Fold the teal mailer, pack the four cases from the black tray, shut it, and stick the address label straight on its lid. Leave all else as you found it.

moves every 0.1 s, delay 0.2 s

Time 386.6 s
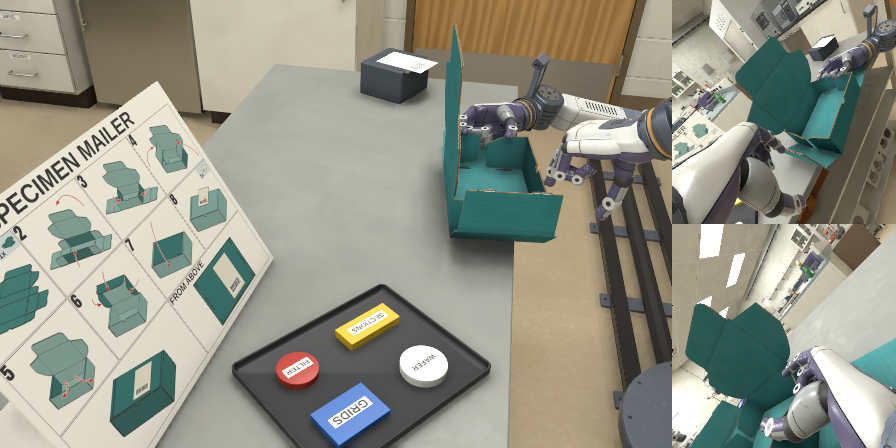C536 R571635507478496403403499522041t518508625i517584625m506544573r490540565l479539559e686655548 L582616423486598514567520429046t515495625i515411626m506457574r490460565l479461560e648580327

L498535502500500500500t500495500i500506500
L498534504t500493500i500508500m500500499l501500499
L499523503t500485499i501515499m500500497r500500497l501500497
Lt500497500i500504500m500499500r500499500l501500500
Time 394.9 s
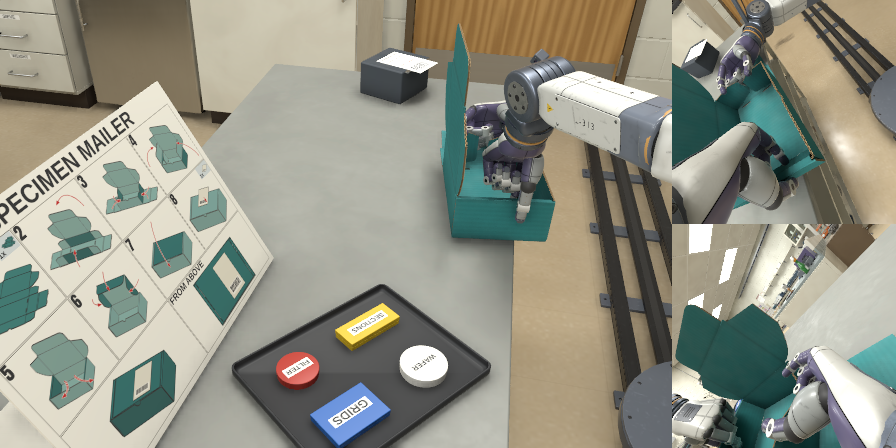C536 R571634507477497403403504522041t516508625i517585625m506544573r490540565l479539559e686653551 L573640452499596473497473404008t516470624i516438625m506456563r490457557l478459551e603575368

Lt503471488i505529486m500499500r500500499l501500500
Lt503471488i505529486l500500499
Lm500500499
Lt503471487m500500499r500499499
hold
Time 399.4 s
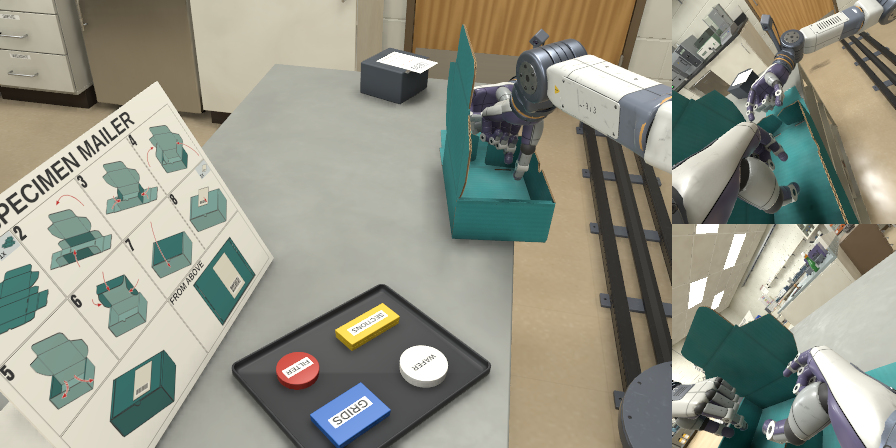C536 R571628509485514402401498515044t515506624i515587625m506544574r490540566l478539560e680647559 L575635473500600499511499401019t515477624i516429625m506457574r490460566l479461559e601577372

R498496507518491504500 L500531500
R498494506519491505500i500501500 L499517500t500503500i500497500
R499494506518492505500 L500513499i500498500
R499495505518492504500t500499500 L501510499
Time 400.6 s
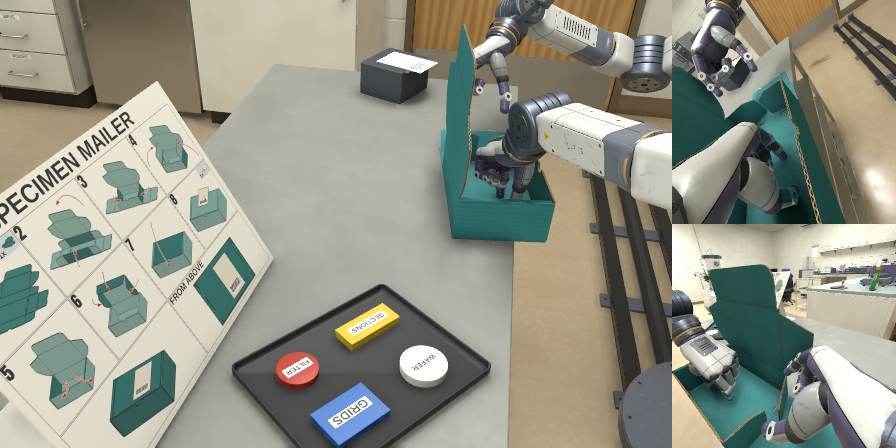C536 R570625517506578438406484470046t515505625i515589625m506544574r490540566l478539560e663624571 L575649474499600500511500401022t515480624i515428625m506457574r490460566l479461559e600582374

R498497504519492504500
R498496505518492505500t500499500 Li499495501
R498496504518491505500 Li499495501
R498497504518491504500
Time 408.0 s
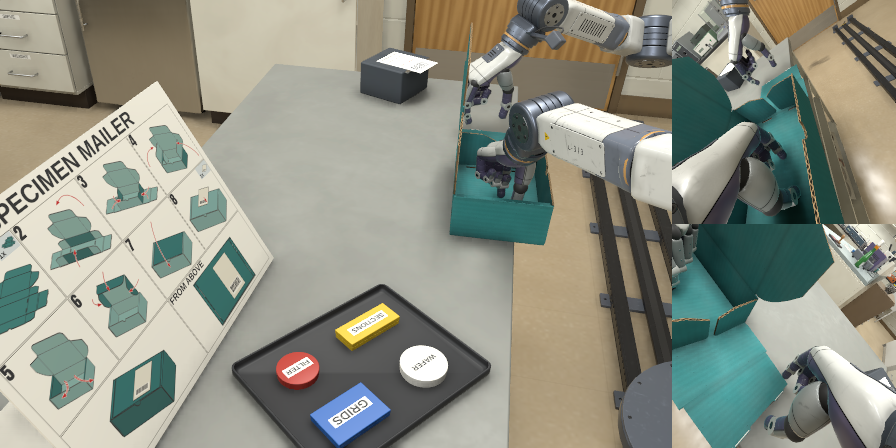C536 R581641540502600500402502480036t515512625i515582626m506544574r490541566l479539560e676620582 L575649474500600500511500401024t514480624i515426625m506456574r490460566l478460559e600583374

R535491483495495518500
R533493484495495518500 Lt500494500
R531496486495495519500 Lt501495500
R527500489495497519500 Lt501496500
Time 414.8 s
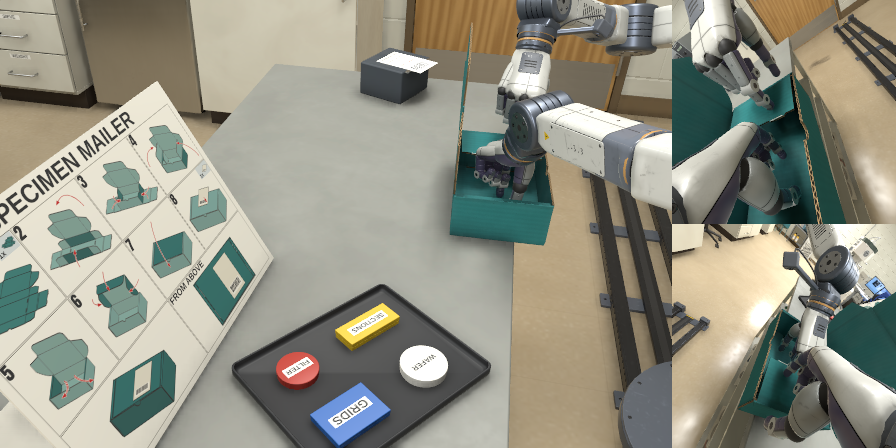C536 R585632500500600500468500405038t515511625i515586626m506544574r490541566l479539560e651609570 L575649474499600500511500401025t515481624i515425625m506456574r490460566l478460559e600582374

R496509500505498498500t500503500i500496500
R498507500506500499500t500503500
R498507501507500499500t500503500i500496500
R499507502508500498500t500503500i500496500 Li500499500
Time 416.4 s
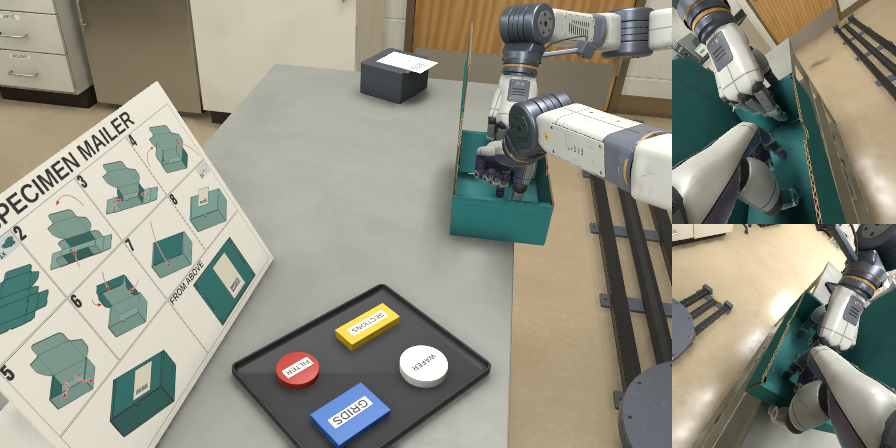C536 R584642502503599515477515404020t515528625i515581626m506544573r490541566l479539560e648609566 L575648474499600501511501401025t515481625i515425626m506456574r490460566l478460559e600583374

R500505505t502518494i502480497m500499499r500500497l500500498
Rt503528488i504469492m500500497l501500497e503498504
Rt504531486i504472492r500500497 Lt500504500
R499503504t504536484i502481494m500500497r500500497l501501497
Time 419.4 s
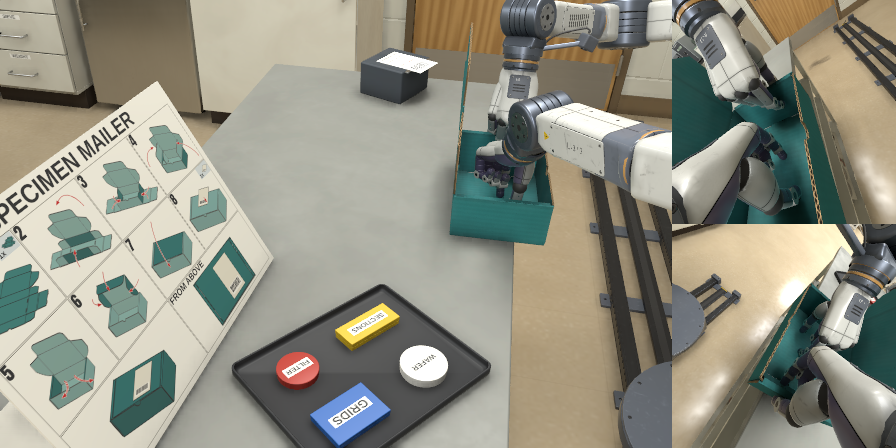C536 R584640504506596526477527406003t517538623i517567624m506545564r490543557l479541552e645604565 L575649474499600500511500401024t515481624i515426625m506456574r490460566l478460559e600582374

Li499496500
R499500498
Rt502530485r499501499
R499500498499500500500t501526488i501483494 Lt499502500
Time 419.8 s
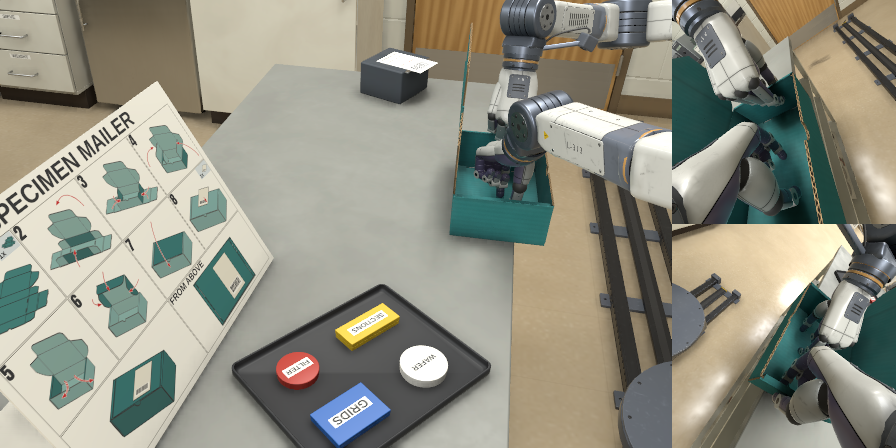C536 R584640505506596526477527407000t517542623i518561623m506545563r490543557l478541551e645604565 L575649474499600500511500401025t515481624i515426625m506456574r490460566l478460559e600582374

R499502499492499502500t501521491i500488496
R499505500485499503500t501517492i500491497 Lt500501500i500497501
R500507502482499504500t501515494i501493498
R499509502482499504500t501513495i501495499
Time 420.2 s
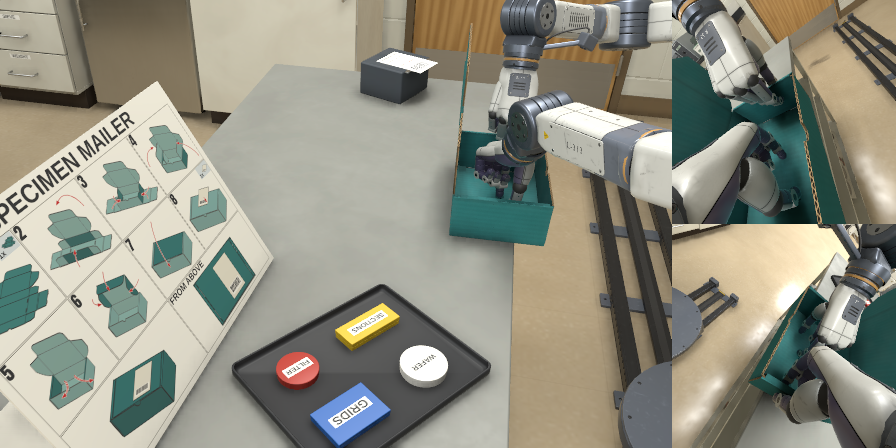C536 R584640505504599517477517404000t516542623i516561624m506545563r489543556l478542551e648607567 L575649474499600500511500401026t514482624i515425625m506456574r490460566l478460559e600582374

R499511501488499503500t501511496i501496499 Lt500500501
R499513500t501510496i500497499 Lt500499501
R499515500i500498499
R499517500t501510497i500499500 Lt501499500
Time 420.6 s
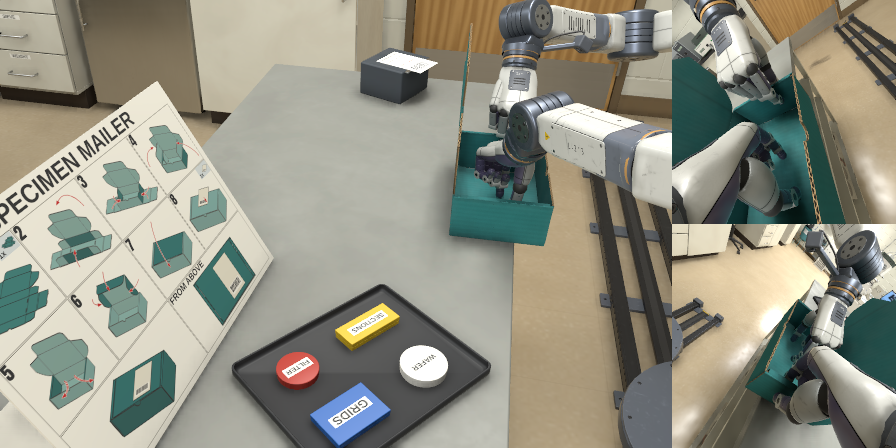C536 R584641505498600499478499403000t516541623i516561624m506546562r489543556l478542551e654612570 L575648474499600500511500401026t514481624i515425626m506456574r490460566l478460559e600582374

R499519500t500510497i501497499
R499521500t500510497 Li501499500
Lt502500500
Ri500499500 Li501500500
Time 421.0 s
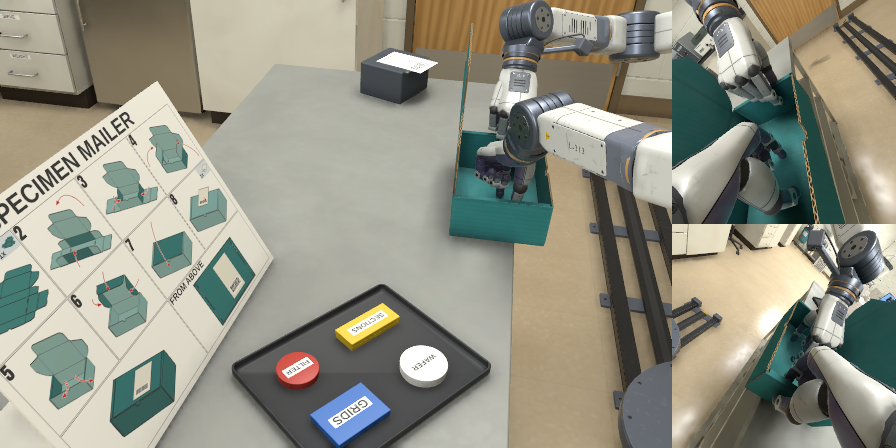C536 R584641504497600499478499402000t516539624i517560623m506546560r489543556l478542551e654613570 L575649474499600500511500401025t514481624i515424626m506456574r490460566l478460559e600582374

R500516501
R500512501
R500508501t500511496 Li500501501
R500504501t500508497i500499500m500500502 Lt502499501
R499502501t500502499i500499500m500500501
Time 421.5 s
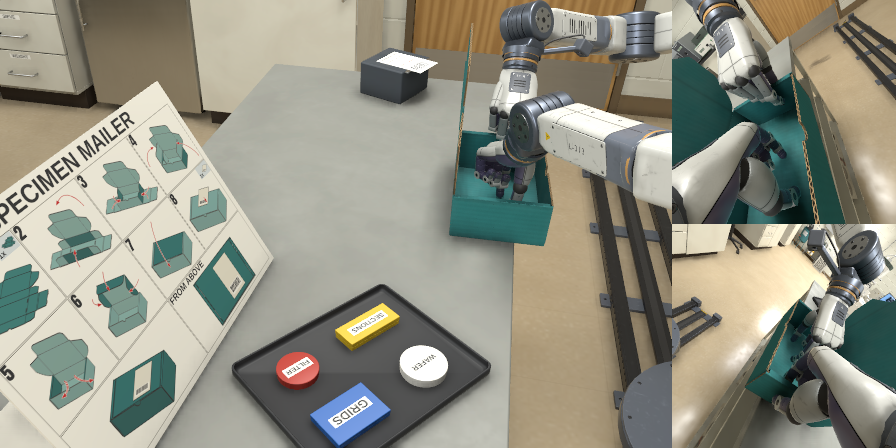C536 R584641505498600500478499402000t516539624i516560623m506546560r489543556l478542551e654612570 L575649474499600500511500401026t514481624i515425625m506456574r490460566l478460559e600582374

R499500500t500498500i500501500m500500499 Lt502498500
R499498500t500496501i500502500m500500499 Lt502497500
R499497500t500496500i500503500 Li500500499
R499498501
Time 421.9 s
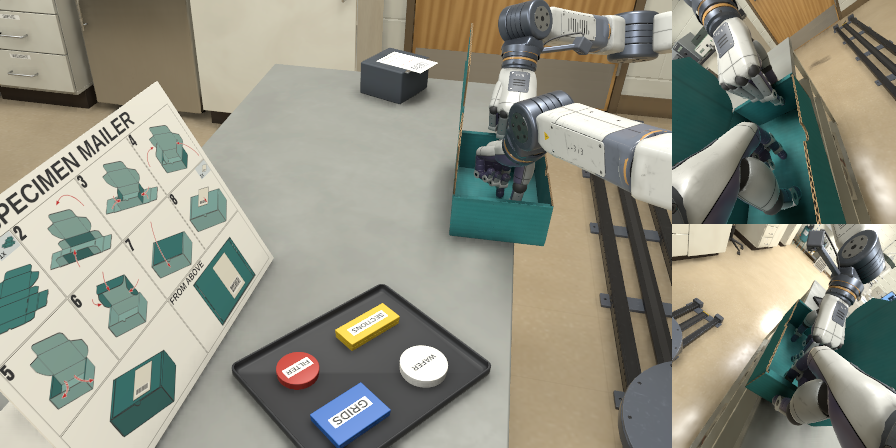C536 R584641505499600500478500402001t515538624i516562624m506546561r489543556l478542551e653612570 L575648474499600501511501401026t515482625i515426626m506456574r490460566l478460559e600582374

Rt500492500m500499505r500500503l501498502
Ri499500501r500498506l501498506 Li500501500
Ri499500501m500497508r501496505l500499504 Lt503497500
Ri499501501m500500505r500498505l500499503 Li500502500
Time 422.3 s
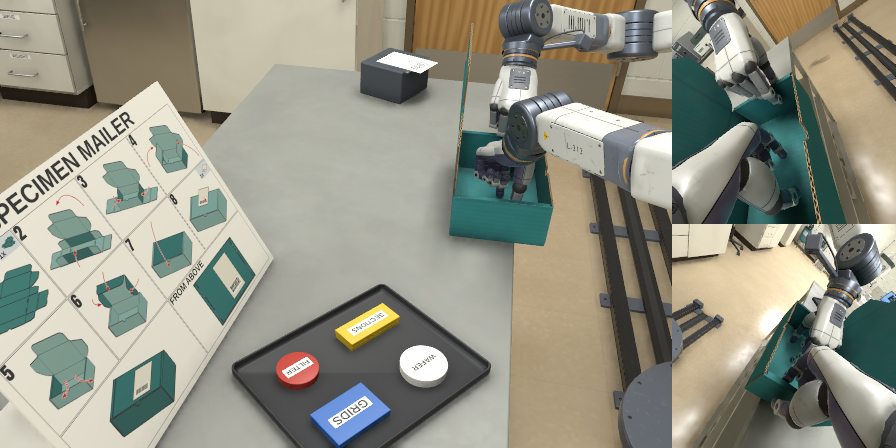C536 R584640505499600500478499402008t515532624i516564624m506545563r489543558l478540552e653612570 L574649474499600500511500401025t515481625i515425625m506456574r490460566l478460559e600582374

R498490501t500498500i500502501m500499507r500500502l500500502
R498470502500501499500t500498500r500500502
R497462506498505497500t500497500i500503500m500499504r500500502l501500502 Lt502496500
R496473513494510494500m500500502r500500502 Li499502500
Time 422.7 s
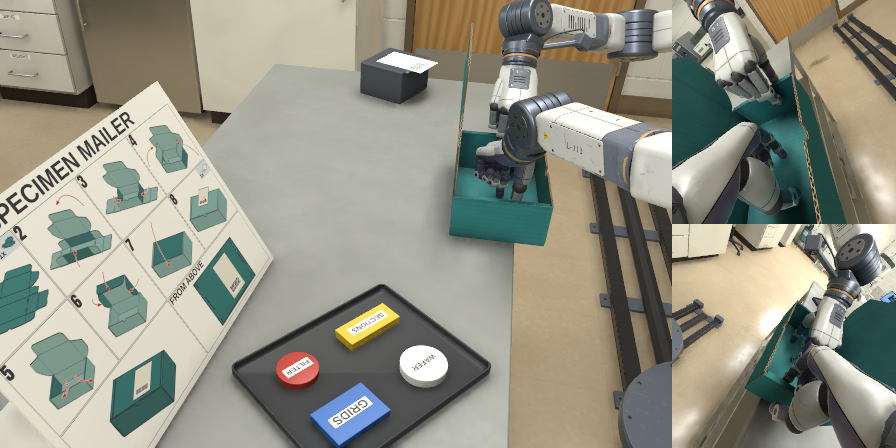C536 R584637505500600500478500403012t515528624i515566625m506543571r490541563l478539557e652609570 L574649474499600500511500401026t515481625i515425625m506456574r490460566l478460559e600582374

R495487520491515492500t500497500i499503500m500501502r500500502l500500502e508495511
R494493523491516491500 Lt503496499
R494493523491516491500t500497500i500503500l500500501
R494493523491517491500 Li500502500
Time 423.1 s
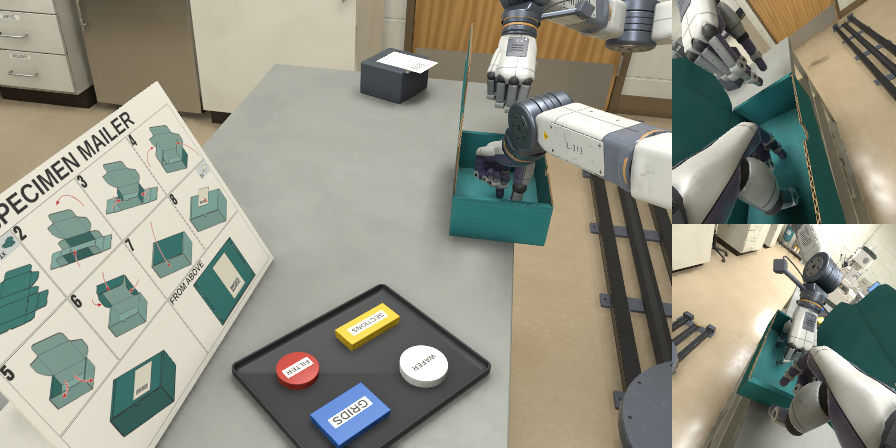C536 R583626510507599491463494407016t515525624i515569625m506544574r490540566l478539559e654606574 L575649474499600500510500401025t515481625i515426625m506456574r490460566l478460559e600582374

R495494523491517491500t500497500i500502500
R495494523490517491500
R495494523491516492500t500497500i500503500
R495494523491517492500
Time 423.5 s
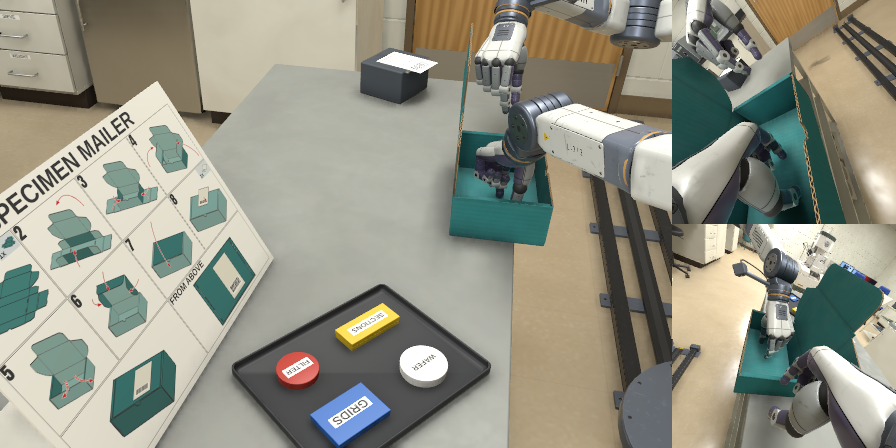C536 R582623519516596476441489420021t515522624i515572625m506544574r490540566l478539560e659607578 L575649474499600501510501401025t515481624i515426625m506456574r490460566l478460559e600583374

R494494522491517491500t500497500i500503500 Lt502495500
R493495521491516491500
R491496518491516491500t500497500i499503500
R488498515491516491500 Lt503494500i501502500
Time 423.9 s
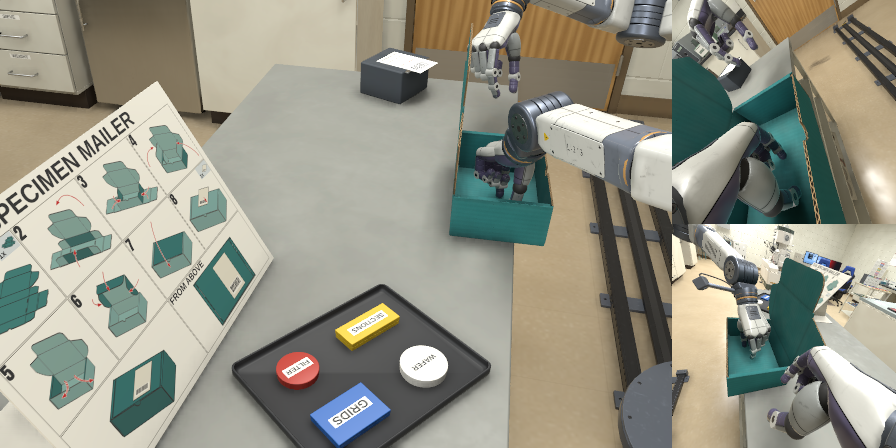C536 R580620527519589459423488437025t515519624i515575625m506544574r490540566l478539560e663607581 L575649474499600501510501401025t515481624i515426625m506456574r490460566l478460559e600583374

R485499510491517491500t500497500i500503500
R482500506491517492500
R479501504491516492500t500497500i500503500 Lt502494500
R477502503491516492500i500502500e496499497 Li500503500
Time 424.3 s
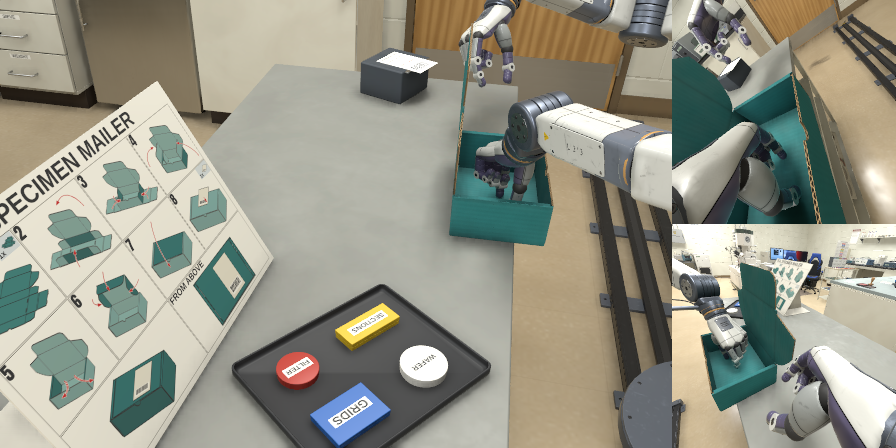C536 R575618532519581444409492458029t515516624i515578625m506544574r490540566l478539560e664607581 L574649474499600500511500401025t515481624i515426625m506456574r490460566l478460559e600583374

R478502492492514493500
R481502475495510495500 Lt502494500
R487502470498505497500
R493501482499502499500
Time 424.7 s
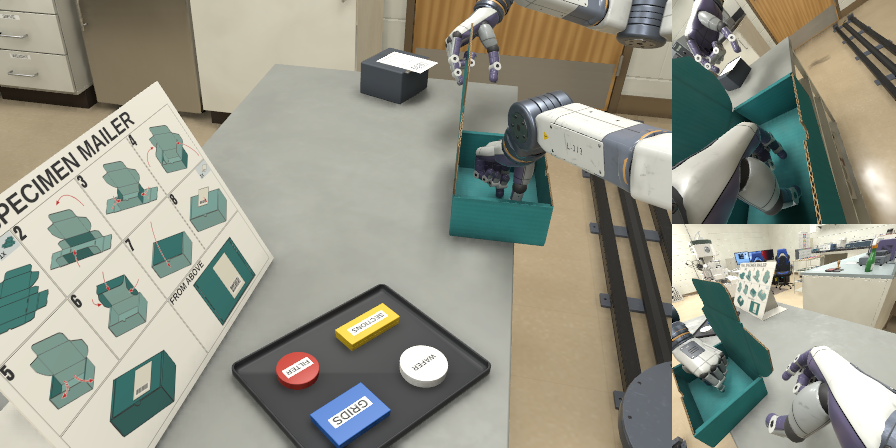C536 R567618530514572432402499478033t514514624i515580625m506544574r490540566l478539560e661608579 L574649474499600500511500401025t515481625i515426625m506456574r490460566l478460559e600582374

R497501496
hold
hold
R510502495500504501500 Li500503500
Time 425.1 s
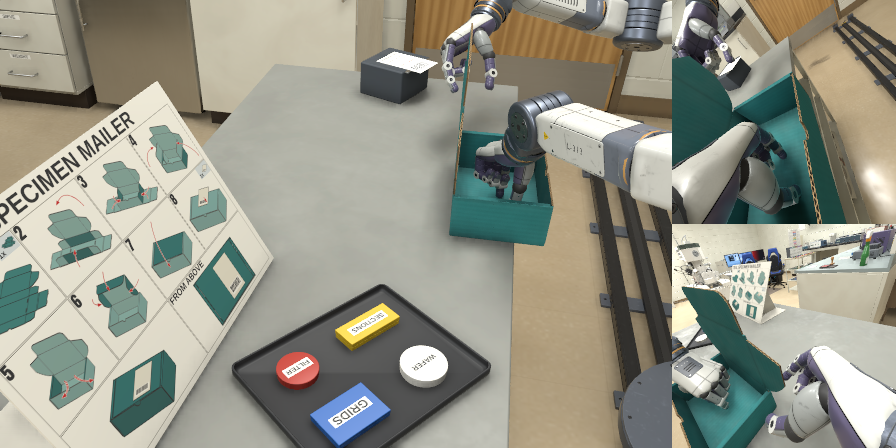C536 R565618523513570430402500481033t514514624i515580625m506544574r490540566l478539560e659608577 L574648474499600500511500401024t515480625i515426625m506456574r490460566l478460559e600582374

R522503490500509501500
R529504487500514502500 Lt501494499
R527504484500517502500
R522504478500518503500
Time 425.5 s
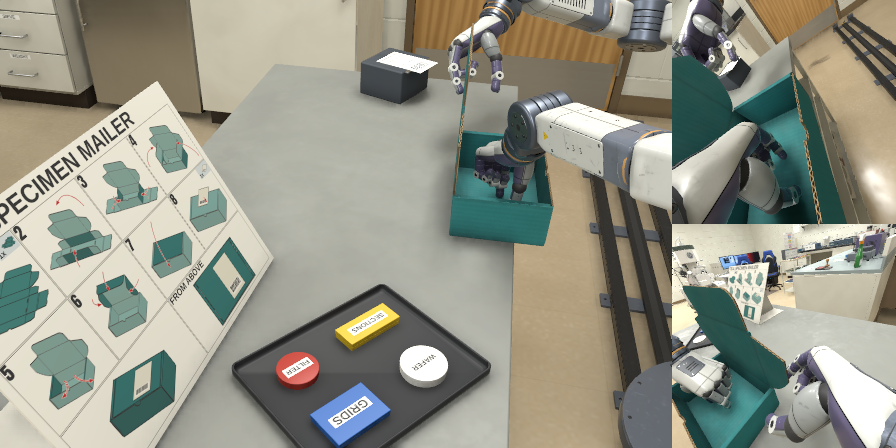C536 R570618521506571430401499490033t514514624i515581625m506544574r490540566l478539560e668610583 L574648474499600500511500401024t515480625i515426626m506456574r490460566l478460559e600582374

R517503474500518504500
R511502470500517505500i501497500e507506501
R505501468500517506500i501496500e496512493
R498501467500515507500
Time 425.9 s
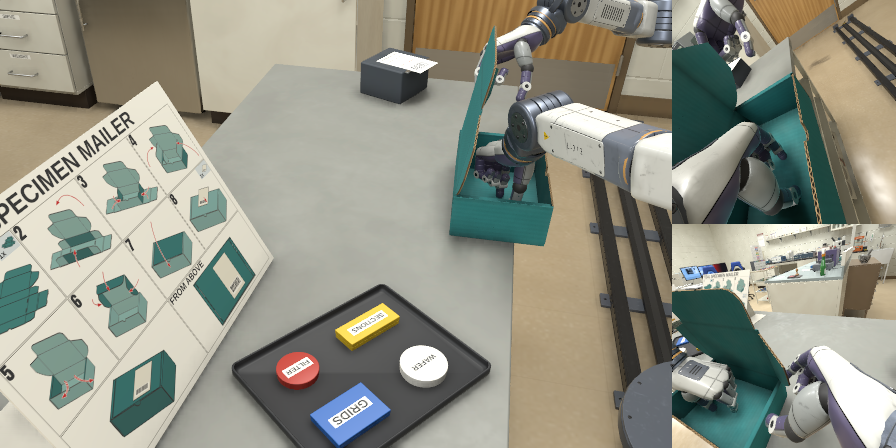C536 R579619513485571431401493515034t514514624i514583625m506544574r490540566l478539560e676611587 L575648474499600500511500401024t515481625i515427626m506456574r490460566l478460559e600582374

R492500468501513508500i502496500 Li500502500
R485500471501510508500
R479501474501509508500i502497500
R475503480502508507500
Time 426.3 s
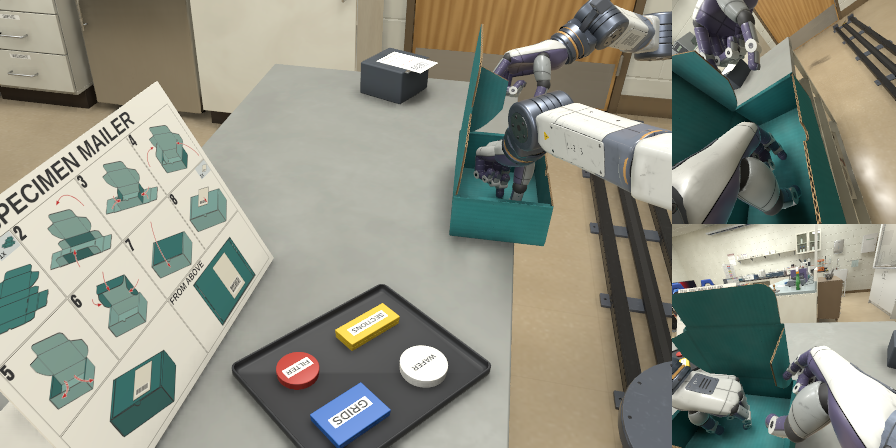C536 R578619501464569437408483535033t514514624i515580625m506544574r490540566l478539560e670620579 L575648474499600500511500401024t515481624i515426626m506456574r490460566l478460559e600582374

R474505486502507506500i501500500 Li501501499
R474505492502506506500i500502500
R476505496501505505500e488507485
R484504498500504503500i500504500
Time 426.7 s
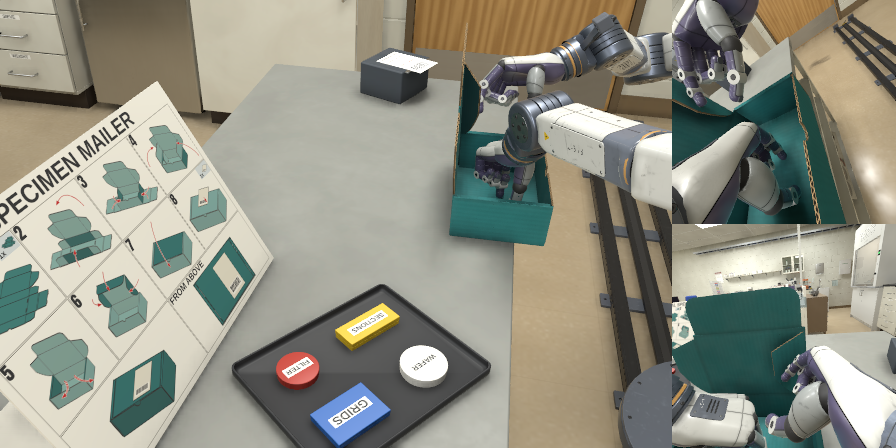C536 R568619493451565443414474544031t514514624i516577625m506544574r490540566l478539560e663626569 L574649474499600500511500401023t515480624i515426625m506456574r490460566l478460559e600582374

R495502501500501500500 Lt501496500i500501501
R511500505500497497500i499504501
R524498510499494493500i499504501 Lt502498500i500500501
R528498515498492491500
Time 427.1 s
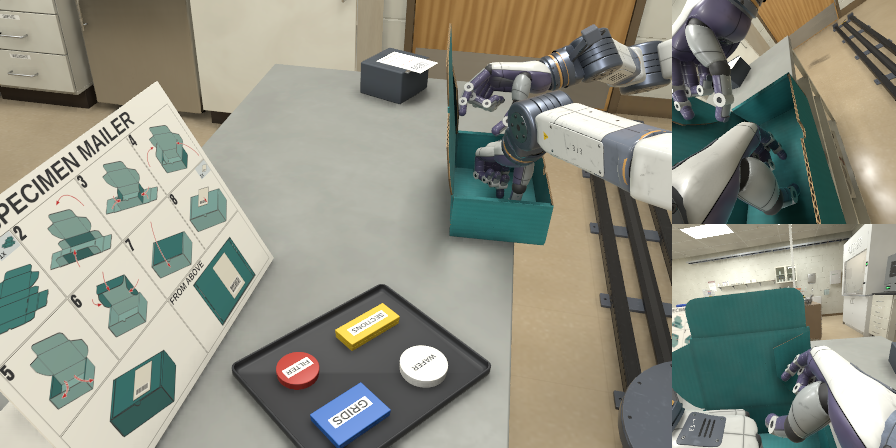C536 R564620493447564444416471546032t515514624i516579625m506544574r490540566l478539560e662626568 L574649474499600500511500401022t515478624i515427625m506456574r490460566l478460559e600582374

R526498520498490490500
R520500526498488490500e525472533 Lt502498500i500498500
R515501531498487491500i500500499
R509501535499484491500i500499499 Lt502499500
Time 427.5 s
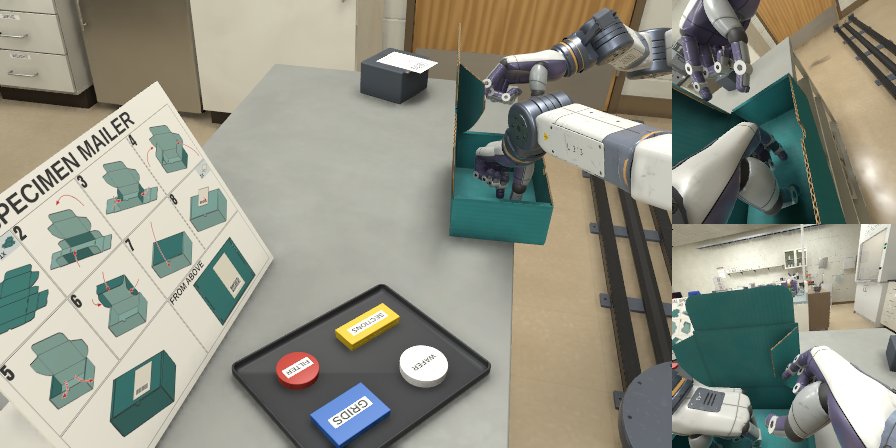C536 R576619499462568438409482536034t515514624i515582626m506544574r490540566l478539560e670619580 L574649474499600501511501401022t515479624i515428625m506456574r490460566l478460559e600583374

R504501535499483492500i500498500
R500500523499489496500i500499500 Li499498501
R499500510 Lt502500501i499497501
R499500501499499499500
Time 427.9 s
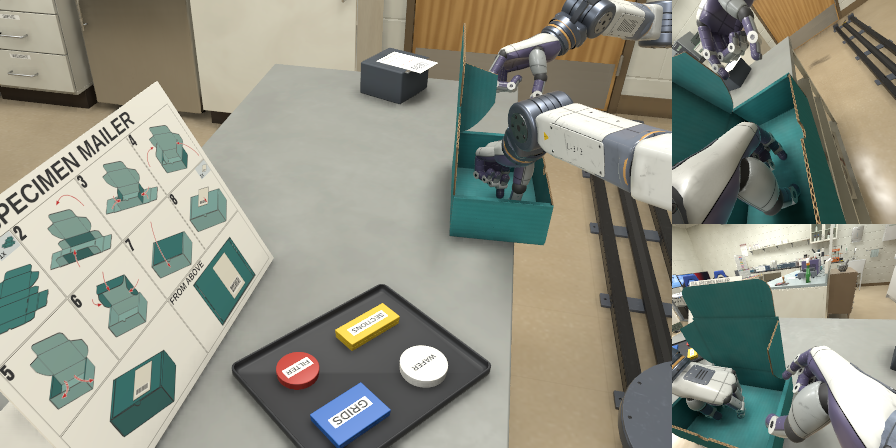C536 R580619512483571431402493517034t515514624i515581625m506544574r490540566l478539560e678609589 L574649474499600500511500401022t515479624i515428625m506456574r490460566l478460559e600583374

hold
Lt503501500i500496500
R498502501 Li500495500
Lt503502500e501511499
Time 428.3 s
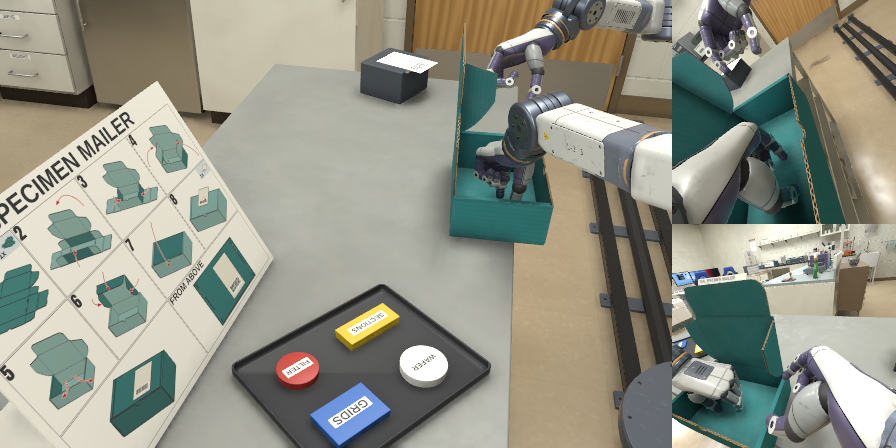C536 R580619512485570430401494515033t515514624i515580625m506544574r490540566l478539560e678608589 L574649474499600500511500401022t515479624i515428625m506456574r490460566l478460559e600583374

Le502521498
Li499495501e504529496
Li499494501e505533497
Lt502502501e506534498
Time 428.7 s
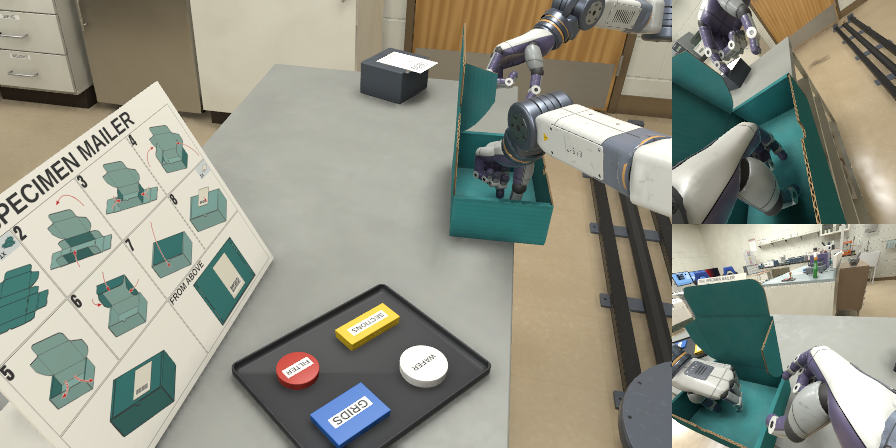C536 R580619513485570430401494515033t515514624i515580625m506544574r490540566l478539560e678609589 L574649474499600500510500401022t515479624i515428625m506456574r490460566l478460559e601588373

Lt502503501e507535499
Lt503503501i499493501e508535501
Le509535502
Lt503504501e509534504
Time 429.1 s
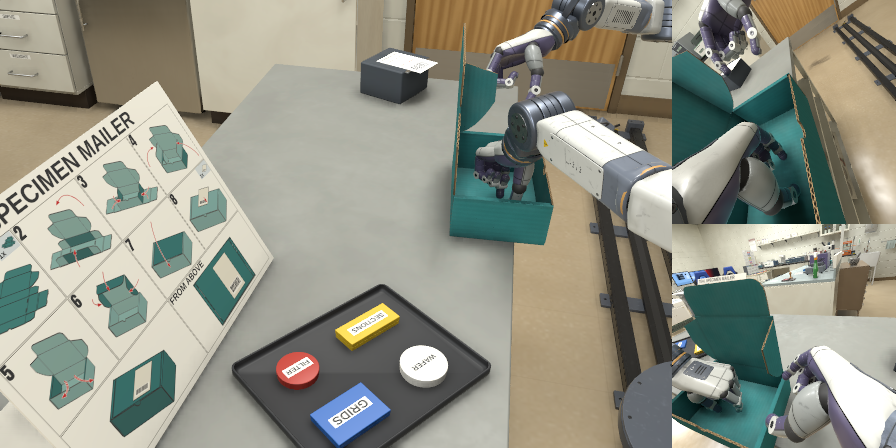C536 R580619513485570430401494515033t515514624i515580625m506544574r490540566l478539560e678608589 L574649474499600500510501401022t515479624i515427625m506456574r490460566l478460559e603601373

Le510535506
Lt503505501e511533507
hold
Lt503505501
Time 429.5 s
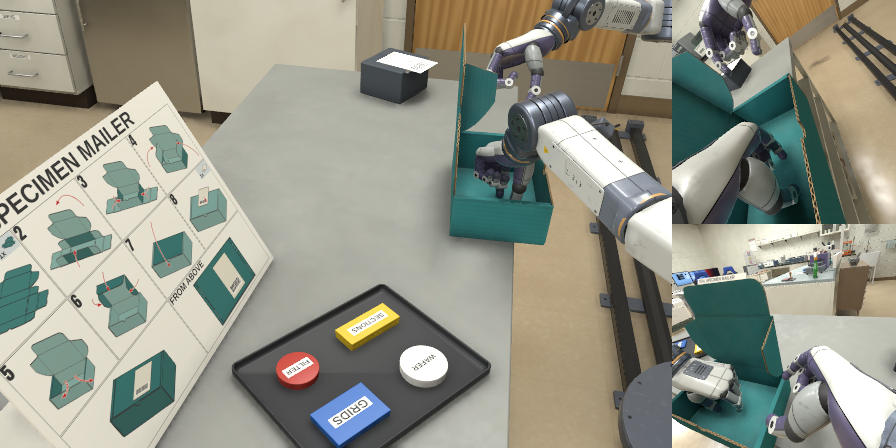C536 R580619513485570430401494515033t515514624i515580625m506544574r490540566l478539560e678608589 L574649474499600501510501401023t515479624i515426625m506456574r490460566l478460559e606613375

hold
Lt503506501
hold
Rt501498500i500501500 Lt503507501i499494500
R504500499504497501500 L500496499i499493500
R514498497510492501500 L500474499t503508501
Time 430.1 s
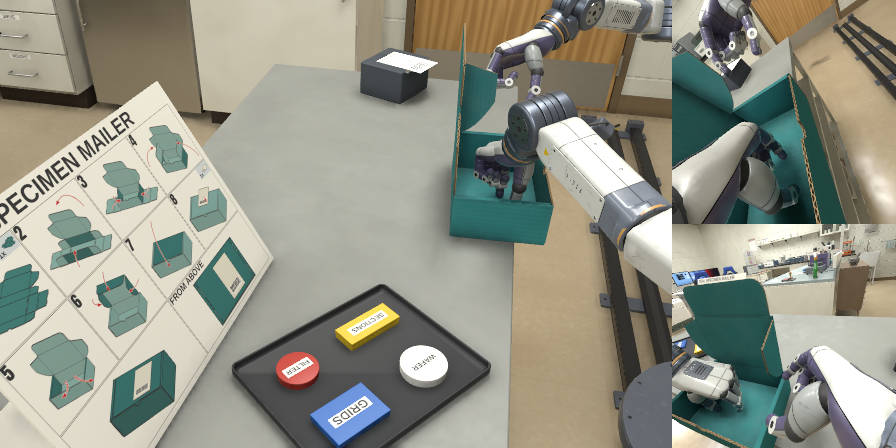C536 R580619513485570430401494515034t515514624i515580625m506544574r490540566l478539560e678608589 L574649474499600500510501401023t515479624i515426625m506456574r490460566l478460559e607614376

R521497494514488502500t500497500i500503500 L500454497501499499500t501504500i500498500
R524496493515486502500t500499500i500501500 L501447494501498499500t498498499
R520497491515487502500t500498500i500502500 L501459484502494496500t498492499i501505500m500500499
R514499488515487502500t500501500i500499500 L498474473505490492500t498497500i501503500m499500500
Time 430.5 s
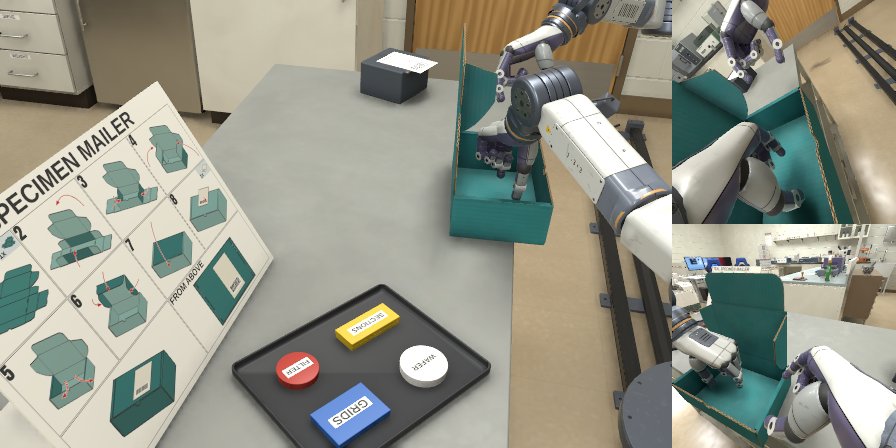C536 R588619511492580441401490500037t515511624i515583625m506544574r490540566l478539560e679605590 L575634472501600501512501401032t517486625i514420626m506456574r490460566l478460559e605608375

R507500483515487502500 L497484464507487489500t499496499i501505499
R501501479515486502500 L498488460507486488500t499503500i500500499
R496502477515487502500t500503500i500497500 L498489460507486488500i500499500
R492503476514487502500t500509500i500491500m500500498r500500498l501500498 L497490461507486488500m501500500
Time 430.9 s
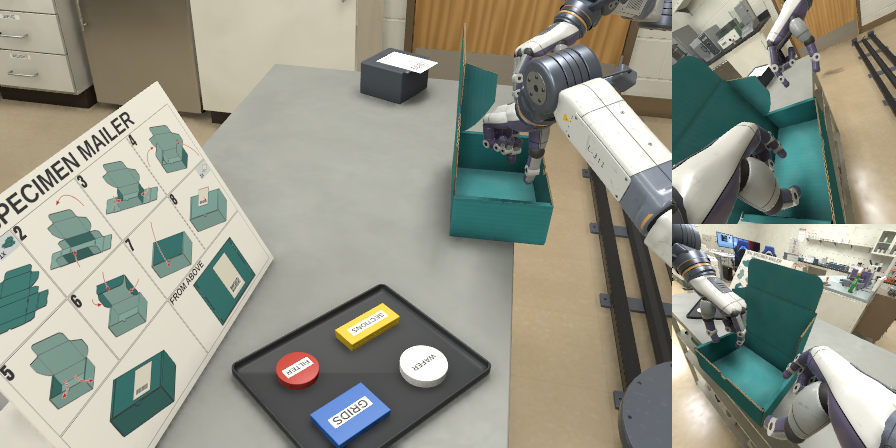C536 R592619506498591458403489479036t515512624i515582625m506544574r490540566l478539560e673602588 L575625460513599510529506404025t515481624i515425625m506456574r490460566l478460559e610606363

R490503474515487502500t500505500i500495500m500499500r500499500l501500500 L493491462507485488500
R490503473515487502500t500514498i501486498m500500498r500500498l500500498 L489492463507485488500t500501500i500499500
R490503474515487502500t500501500i500497500m500500501r500500501l500500501 L483493464507486488500t500501500
R490504475515487502500t500506499i500493499m500500499r500501499l500500499e469485478 L479495467507486488500
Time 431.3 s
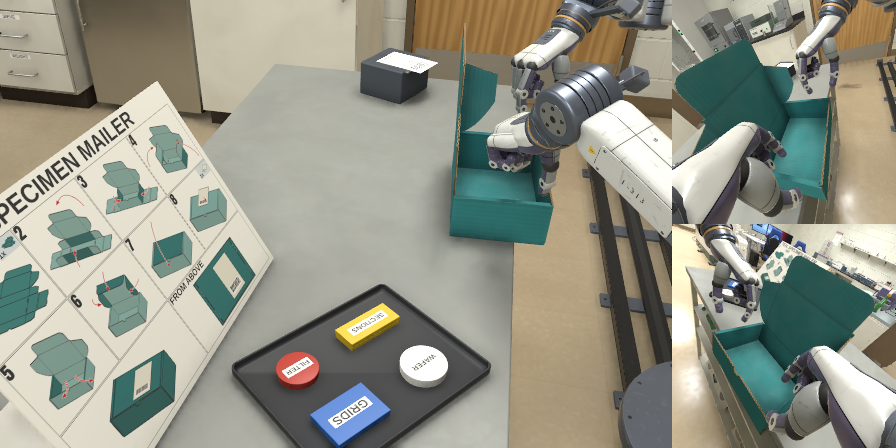C536 R588620496501598478409492460024t515519624i515574625m506543574r490540565l479539559e659599580 L573621445525594524549509413029t515484624i515423625m506456574r490460566l478460559e619604351

R488508476513487502500t500497501i499504501m500500501r500500501l500500501e471488476 L475496468507486488500t500501500i500499500
R486514478511488502500i500501501m500500501r500500501l500500501 L473497469507485488500t500501500
R483526482507488501500t500500501i500499500m500500501 L471498474507485488500t500502500i500499500
R478539487504488501500t500506499i500492499m500500498r500500499l500500499 L470499481507486489500
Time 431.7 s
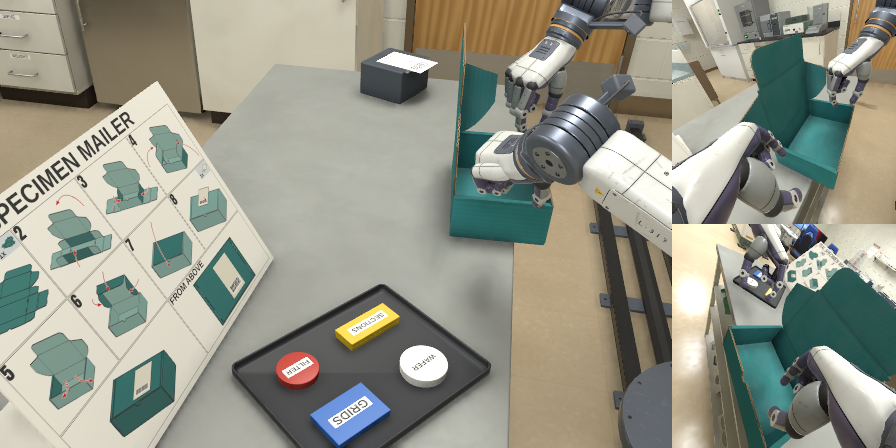C536 R584624487501600497418499443021t515521624i515572625m506544574r490540565l478539559e647595571 L564619432534586539567508426031t515485624i515421625m507456574r490460566l478460559e624603345

R480549492501491500500t500504500i500497500m499500500r500500499l501500500 L468500492507486489500i500499500
R486553496500495501500t500499500i500503500m500500501r500500501 L466501504507486489500i500499500
R494544499499498501500t500496501i500506501r500500501 L473501519506488490500
R498527500t500498500i500503500 L487501534503492494500
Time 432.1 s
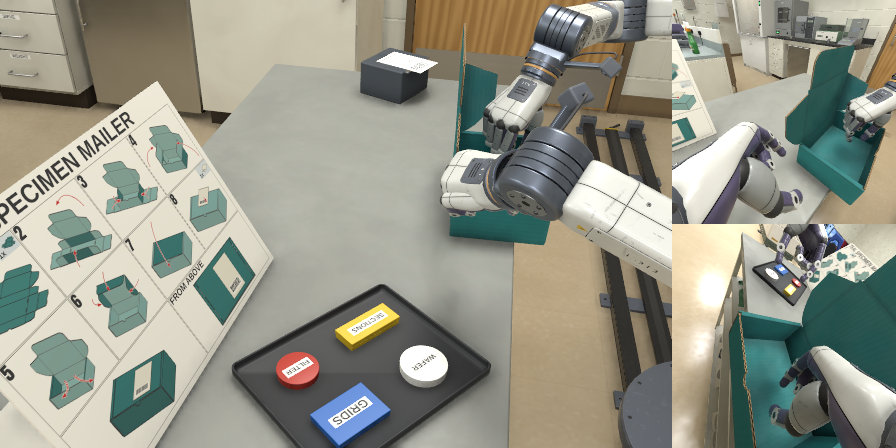C536 R576642483501600500426501433016t515525624i515568625m506543573r490540565l479539559e644603564 L551618428537575555581503441032t515486624i515421625m507456574r490460566l478460559e621605348

R500513500t500496500i500504500 L497500533501496498500e490501512
R500509500 L501499518
R501510500 L500500504
Rt500496500i499503500
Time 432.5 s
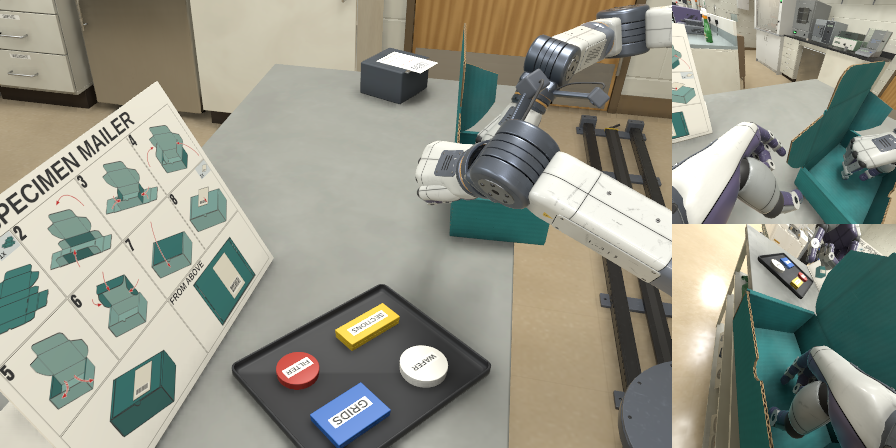C536 R576648483499600499426499432021t515522624i516573625m506543574r490540566l479539559e645607563 L548618439537571560585500447033t515486624i515420625m507456574r490460566l478460559e617606354

Rt500496501
Ri499504501
Rt500496501
Rt501495501i500504501 L502501500500499500500
Ri500505501 L513501501500495500500
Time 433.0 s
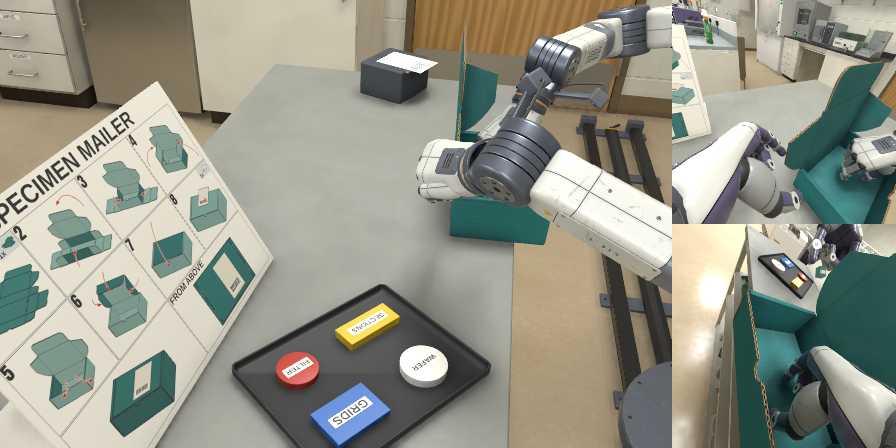C536 R576648483499600500426499432022t514521624i515573625m506543574r490540566l479539559e645607563 L548618439537571560585500447033t515486624i515420625m507456574r490460566l478460559e617606354

L525501503501491501500
Rt501494501i499506501 L531502504501486502500
L531502506501483502500
Ri499507500 L529502511501482503500
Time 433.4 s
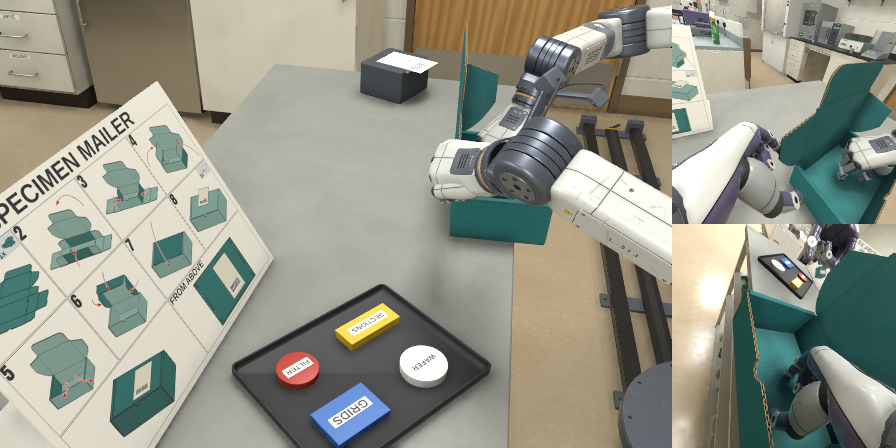C536 R576648483499600499426499432022t515521624i515572625m506543574r490540566l479539559e645607563 L554618440530571564589502455033t515486624i515419625m507456574r490460566l478460559e624604345

Rt501494501 L526502517502482504500
Rt501494501i499508500 L522502524502482504500i501504500
L517501528502483505500i501505501
Rt502493501 L510500532502485507500
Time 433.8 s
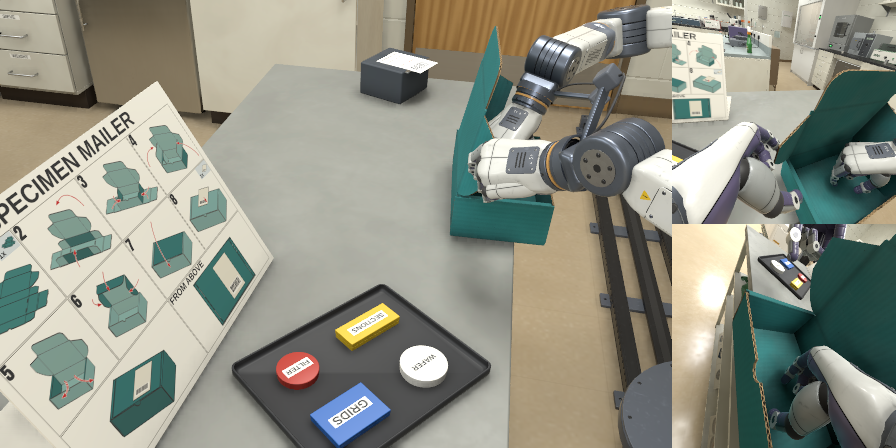C536 R576648483499600499426499432024t514520624i515575625m506543574r490540566l479539559e645607563 L565619445509571570598507480034t515486624i514417625m507456574r490460566l478460559e631601339

Rt501498501i500501501 L504500534502488508500i502505500
Rt501505500i501493500m500500499r500500499l500500499 L497500534503490508500i502505500
Rt502511498i502487498m500500497r500500497l500500498 L490502532502491508500i502504500
Rt502514497i502483497l500500497 L484504528501492507500e484526533
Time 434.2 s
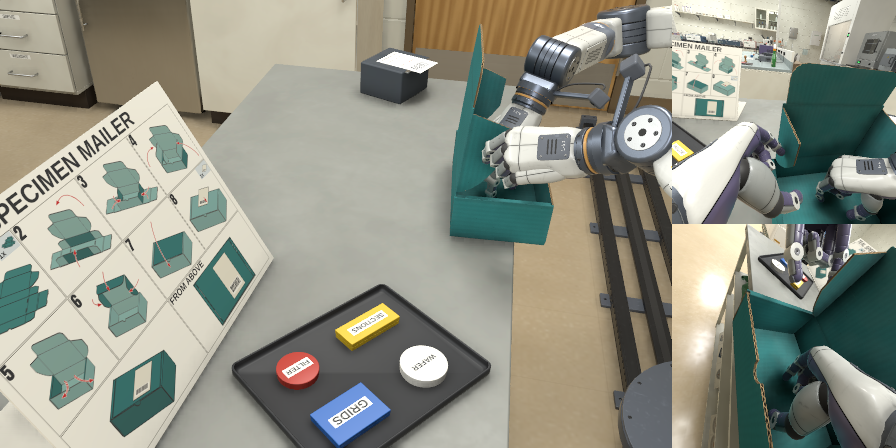C536 R576648483499600500426499432026t514520624i514579626m506543574r490540566l479539559e645607563 L568619457488569571599517500033t515486624i514421625m507456574r490460566l478460559e625612348

Rt501511498i501488498m500500497r500500497 L480506522501493507500i501499500e487520530
Rt501505500i500498500m500500497r500500497l501501497 L478506516501493506500
Rt501489502i499510502m500500502r500500502l500500502 L480506511501494505500i500497500
Rt501486502i499513502m500500502r500501503l500500502 L487504507i499496500
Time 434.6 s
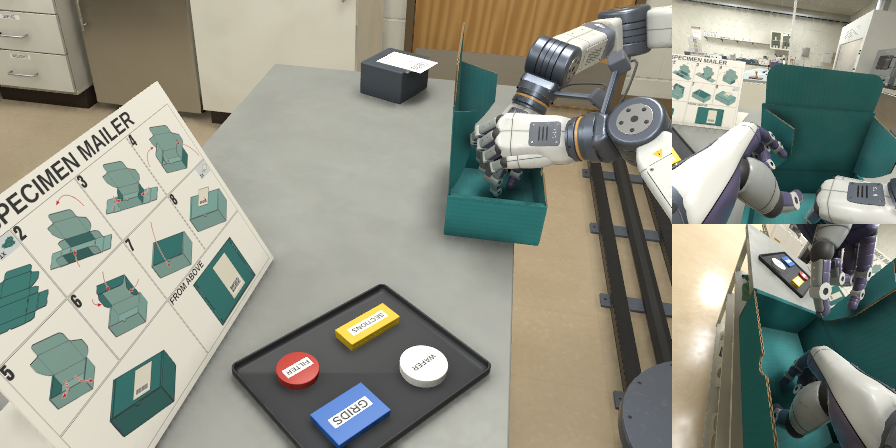C536 R576649483500600500426500432009t514529622i516564623m507543571r490540563l479539556e645607563 L562619467474565571596527511031t515486624i516424625m507456574r490460566l478460559e620621360

Rt502485502i499514502 L496503501500500500500i499495500
Rt502484503i499513502m500500502r500500502l500500502 L510499491499503496500i499495500
Rt502485502i499512501 L519497482498506493500i499495500
Rt502486502i499510501 L521495475498509491500
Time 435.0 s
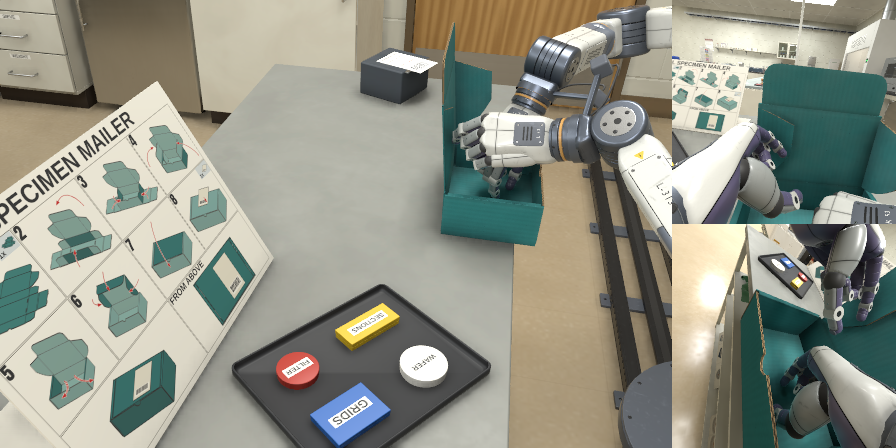C536 R575648483499600499426499432018t514524623i516571624m507543572r490541565l479539558e645607563 L558620468470564571595529514032t515486624i516422625m507456574r490460566l478460559e620622360

Rt502485501 L516496471498510491500
L509498468498512491500
Rt502485501i499500500 L502499466498514490500
Rt502486501i499499500 L495500465498516491500i500502500
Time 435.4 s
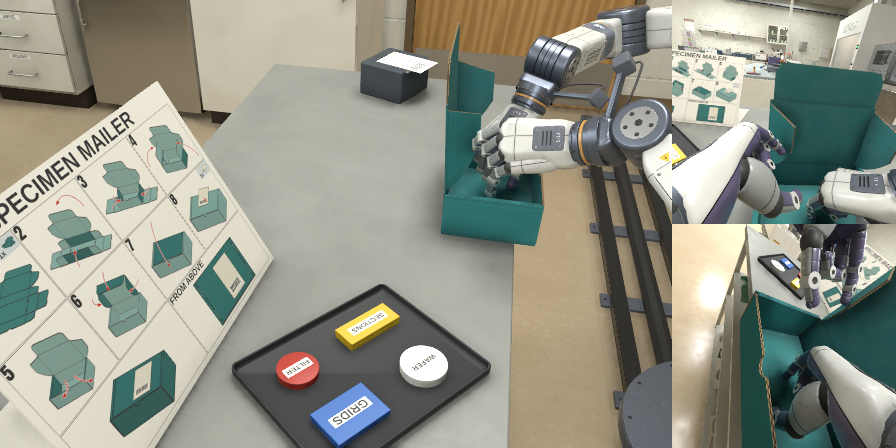C536 R575648483499600500426499432026t515521624i515580626m507543574r490540566l479539559e645607563 L567619458486569571598518502034t515486624i515418625m507456574r490460566l478460559e626610346

Ri500497500 L491500468499516493500
Rt502487501i500496500 L492499480500510496500
Ri501495500
Ri501495500
